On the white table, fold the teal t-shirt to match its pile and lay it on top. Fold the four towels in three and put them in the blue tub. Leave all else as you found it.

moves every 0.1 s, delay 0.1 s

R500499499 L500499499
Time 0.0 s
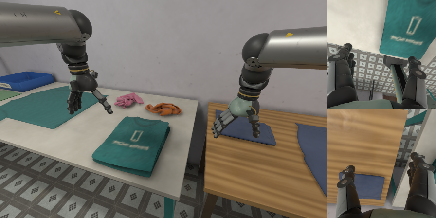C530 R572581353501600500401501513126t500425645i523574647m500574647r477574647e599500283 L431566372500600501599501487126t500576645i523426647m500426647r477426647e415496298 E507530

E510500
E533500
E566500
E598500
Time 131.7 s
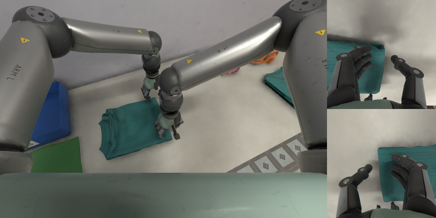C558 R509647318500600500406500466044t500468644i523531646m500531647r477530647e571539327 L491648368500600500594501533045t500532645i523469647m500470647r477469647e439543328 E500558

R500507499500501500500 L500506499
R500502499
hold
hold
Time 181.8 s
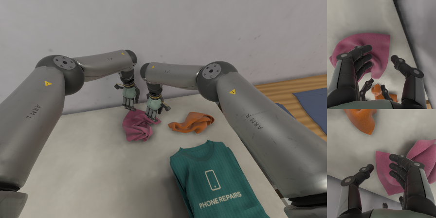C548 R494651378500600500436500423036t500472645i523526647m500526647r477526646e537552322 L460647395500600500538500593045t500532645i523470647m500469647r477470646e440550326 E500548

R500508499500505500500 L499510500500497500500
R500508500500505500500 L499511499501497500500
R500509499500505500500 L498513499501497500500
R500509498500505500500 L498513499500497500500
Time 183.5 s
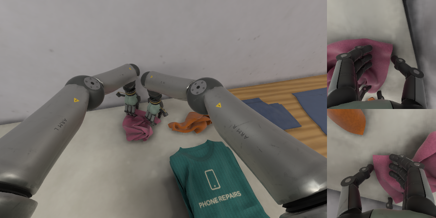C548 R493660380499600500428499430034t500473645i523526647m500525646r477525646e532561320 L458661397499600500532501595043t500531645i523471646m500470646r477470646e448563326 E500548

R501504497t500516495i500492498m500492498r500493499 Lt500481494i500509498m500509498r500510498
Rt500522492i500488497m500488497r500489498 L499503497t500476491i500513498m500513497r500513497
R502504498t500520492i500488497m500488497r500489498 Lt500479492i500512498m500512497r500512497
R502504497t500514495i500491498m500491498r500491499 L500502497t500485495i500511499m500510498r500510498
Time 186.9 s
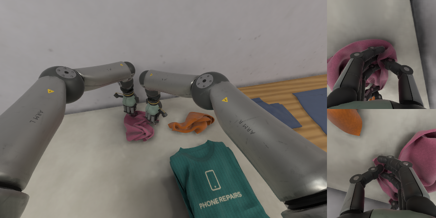C548 R491657376500600500432500427000t500498640i523500642m500514647r477503643e536556321 L457657391500600500533500594001t500505642i523499643m500486647r477497644e435554325 E500548

R502482492500496500500t500513493i500498500m500483494 L499481492500502500500i500504499
R502481493500496500500m500484494e505484501 L500481492t500483490
R502482493500495500500r500496499 L500482493500501500500m500517494
R502483494500495500500i500498500 L500483493500501500500r500505498
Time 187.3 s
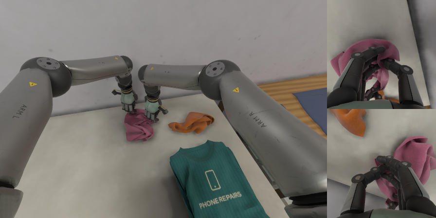C548 R492649374500600500437500422000t500502639i523498642m500513647r477502643e540548322 L457649389500600500535500594001t500505642i523500643m500486647r477497644e429548324 E500548

R502484494499496500500t500510494m500483493r500495498 L500484494500501500500
R502486494499497500500t500511494 L500486495500501500500t500482490
R501489495500498500500i500499499r500495498 L500489495500501500500
R501494496i500499499 L500494496
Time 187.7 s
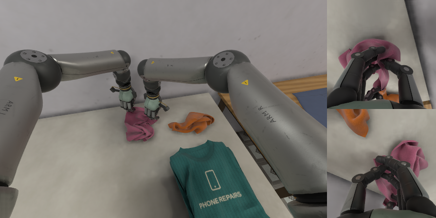C548 R492643372500600500441500419000t500502639i523497642m500513647r477502643e542544323 L457643387500600500537500593001t500505642i523500643m500486647r477497644e426544323 E500548

R502497498500499500500m500482493 Li500504498m500518493r500506497
Rt500511493i500499500r500495498
hold
Rt500512493r500494498
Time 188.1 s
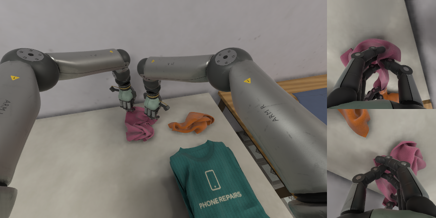C548 R492643372500600500442500419000t500502640i523495641m500512648r477501644e542543323 L456643387500600500537500593001t500505642i523500643m500486647r477497644e426544323 E500548

Ri500499500m500482492
Rr500494497 L501498499
Rt500513492i500499500m500481492
Rr500494497
hold
Ri500499500
hold
R501497497 L500496497
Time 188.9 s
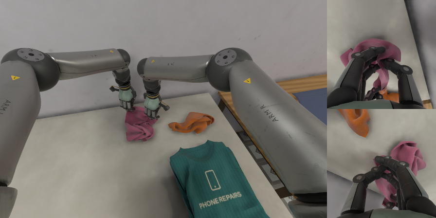C548 R492643372500600500442500419000t500502640i523494641m500512648r477501644e542543323 L457643387500600500537500593001t500505642i523500643m500486647r477497644e426544323 E500548

R500492495501499500500 L499492494501499500500
R500488493501498500500 L498488492
R501487492501498500500 L497487490501499500500
R501486493502498500500r500494497 L498486490502498500500
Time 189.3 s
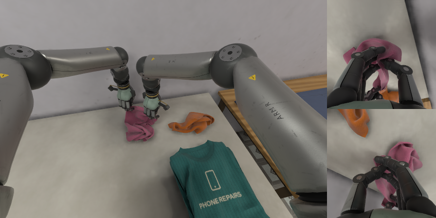C548 R491639370500600501444501417000t500502640i523494641m500512648r477501644e544540323 L456639384500600501536499593001t500505642i523500643m500486647r477497644e421540322 E500548

R500485492502497499500 L498484490502498500500
R500483492502497499500 L497483489502498499500
R500481492502497500500 L496482489502497499500
R500481491502496500500 L497481488502497500500
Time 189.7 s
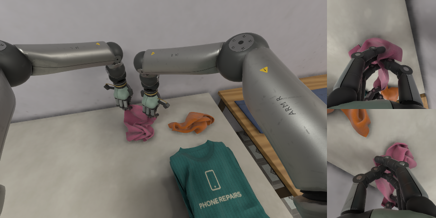C548 R491632367501600504448504415000t500502640i523494641m500512648r477501644e547534322 L454632381501600505532495594001t500505642i523500643m500486647r477497644e414536318 E500548

R501480491502496499500 L498479489502498500500
R501479492502496499500 L497478489502498500500
R500478492502496499500 L496478488502497500500
R500477492502495499500e500482494 L496477488502497500500
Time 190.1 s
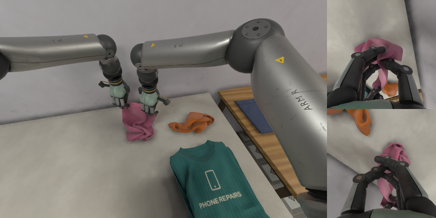C548 R490623364502600508454508412000t500502640i523494641m500512648r477501644e549528321 L453623376501600508529492595001t500505642i523500643m500486647r477497644e407531314 E500548

R500476492502495499500 L496476489502497499500e490485490
R500476492503496499500 L496475488503497499500e492480489
R500475492503495499500r500494497 L496475488503496500500e492480488
R500474493503495499500 L497474488503496500500
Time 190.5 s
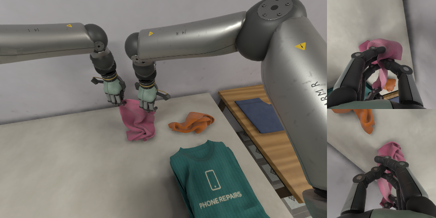C548 R489613361502599512461512409000t500502640i523494641m500512648r477500644e550519318 L451613372502599513525487596001t500505642i523500643m500486647r477497644e402523309 E500548

R500474493502495499500 L496474489502497500500
R500475493502495499500 L496474490502497500500e494482487
R500474494503495499500m500481492e499478488 L496473490503496499500e495480486
R501473494503495499500e499475486 L496472489503496500500e494484487
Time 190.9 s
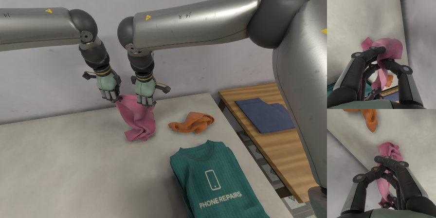C548 R488602359503599516468516407000t500502640i523494641m500512648r477500644e551511314 L450601368502599517520483597001t500505642i523500643m500486647r477497644e398516302 E500548

R501473494503495499500e500480488 L496473488503496500500e495486487
R500474494503495499500e501485490 L497474490502497500500e497483486
R500473496503495499500e501486490 L497473491502497500500e498483486
R501473496502495499500e500486490 L496473491503496500500e496486486
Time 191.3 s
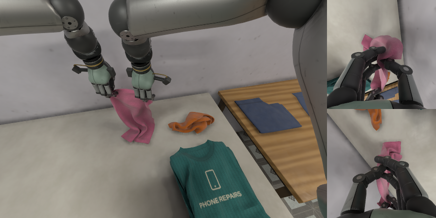C548 R488590357502598521476521405000t500502640i523494641m500512648r477500644e551502309 L448590364502598521515479597001t500505642i523500643m500486647r477497644e395509296 E500548

R501474496502495499500e500486490 L496474491503496499500e496487486
R500474496503495499500 L496474491502497499500e499484485
R501475495503496499500 L497474491502497500500e500484486
R501475496502496499500e499483485 L497475491503496500500e499488487
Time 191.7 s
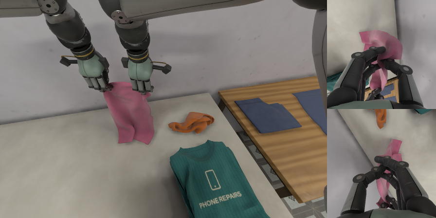C548 R487579356502597525484525405000t500502640i523494641m500512648r477500644e551496304 L447579360502597525511475596001t500505642i523500643m500486647r477497644e394502289 E500548

R502476497502496500500e498482483 L497476492502496500500
R501477497503496499500m500481492 L497476493502497500500
R501477497503496499500 L497476493502497500500e502487486
R501478498502496500500 L497478493502497500500e503485484
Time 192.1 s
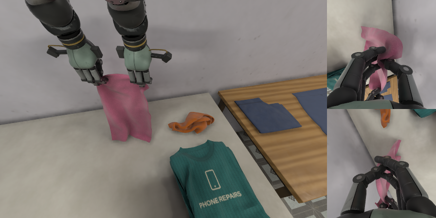C548 R486569355502596529490529405000t500502640i523494641m500512648r477500644e550489298 L445569358501596529506471596001t500505642i523500643m500486647r477497644e393498283 E500548

R502478498502496500500 L497478493502497500500e501489487
R502479498502497499500 L497480494502497500500e500493491
R501481498502497499500 L497481495502497500500
R501483498502497499500 L497482495502498500500
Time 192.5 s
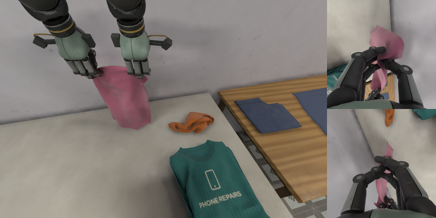C548 R485560355501595532496532405000t500502640i523494641m500512648r477500644e550485294 L444560356501595532502468595001t500505642i523500643m500486647r477497644e393494278 E500548

R502483498502498500500 L498483495501498500500
R503484498501498500500 L498484495501498500500
R503486499501498500500 L498486495501498500500
R503490499 L498490496
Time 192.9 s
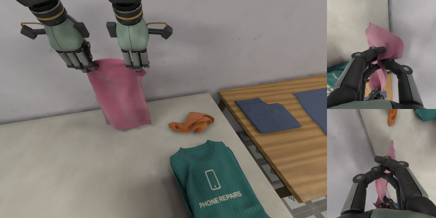C548 R485554354500594534500534406000t500502640i523494641m500512648r477500644e550483291 L444554354500594534500466594001t500505642i523500643m500486647r477497644e393492275 E500548

hold
hold
L499499500
hold
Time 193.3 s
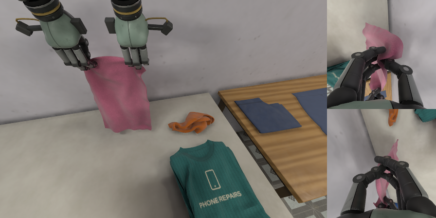C548 R485553354499594534500534406000t500502640i523494641m500512648r477500644e550483290 L444553354500594534500466594001t500505642i523501643m500486647r477497644e393492275 E500548

hold
R503499499
hold
hold
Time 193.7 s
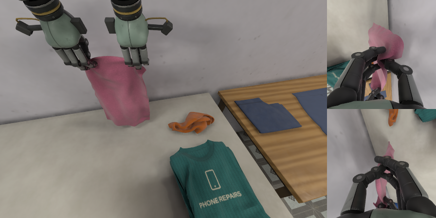C548 R485553354499594534500534406000t500502640i523494641m500512648r477500644e550483290 L444553354500594534500466594001t500505642i523501643m500486647r477497644e393492275 E500548

hold
hold
hold
hold
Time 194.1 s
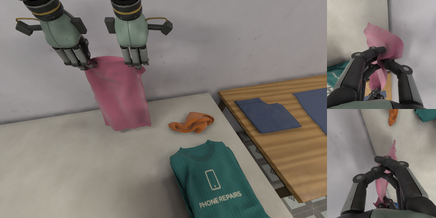C548 R485553354499594534500534406000t500502640i523494641m500512648r477500644e550483290 L444553354500594534500466594001t500505642i523501643m500486647r477497644e393492275 E500548

hold
hold
hold
hold
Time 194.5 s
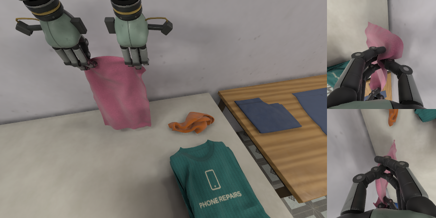C548 R485553354499594534500534406000t500502640i523494641m500512648r477500644e550483290 L444553354500594534500466594001t500505642i523501643m500486647r477497644e393492275 E500548

hold
hold
hold
hold
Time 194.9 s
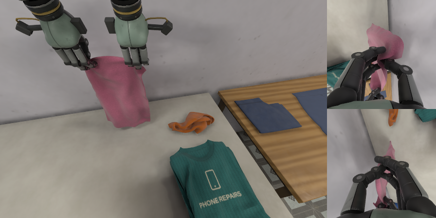C548 R485553354499594534500534406000t500502640i523494641m500512648r477500644e550483290 L444553354500594534500466594001t500505642i523501643m500486647r477497644e393492275 E500548

hold
hold
hold
hold
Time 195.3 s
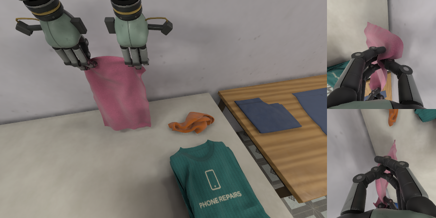C548 R485553354499594534500534406000t500502640i523494641m500512648r477500644e550483290 L444553354500594534500466594001t500505642i523501643m500486647r477497644e393492275 E500548

hold
hold
hold
hold
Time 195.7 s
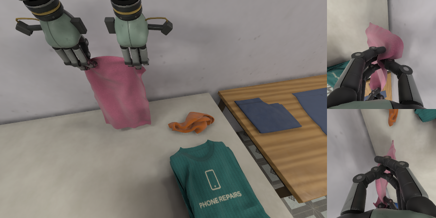C548 R485553354499594534500534406000t500502640i523494641m500512648r477500644e550483290 L444553354500594534500466594001t500505642i523501643m500486647r477497644e393492275 E500548

hold
hold
hold
B500501500
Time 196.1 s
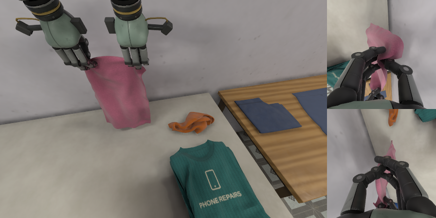C548 R485553354499594534500534406000t500502640i523494641m500512648r477500644e550483290 L444553354500594534500466594001t500505642i523501643m500486647r477497644e393492275 E500548

B498505501
B496510502
B494515502
L496499497501499500500 B492521503
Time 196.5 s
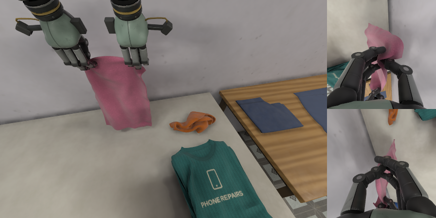C548 R485553354499594534500534406000t500502640i523494641m500512648r477500644e549483290 L443553353500594534500466594001t500505642i523501643m500486647r477497644e392492274 E500548

B490526504
B489530505
B487535506
B485539507
